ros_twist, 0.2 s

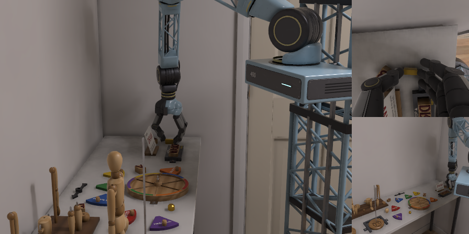R 293 -574 32, -5 -9 -99, -86 51 -1, 32, tips 0 -29 176, 30 32 178, 0 27 179, -30 33 178. Camera 947 1395 647, -32 -92 -25, -94 33 -1

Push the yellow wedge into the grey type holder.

twist: {linear: {x: 0.001, y: -0.001, z: 0.013}, angular: {x: 0.00, y: 0.00, z: 0.00}}
gripper: {position: 0.018}
thumb: {thumb_x: 0.000, thumb_y: 0.008, thumb_z: -0.004}
index: {index_x: 0.000, index_y: 0.000, index_z: 0.000}
middle: {middle_x: 0.000, middle_y: 0.000, middle_z: 0.000}
ring: {ring_x: 0.000, ring_y: 0.000, ring_z: 0.000}
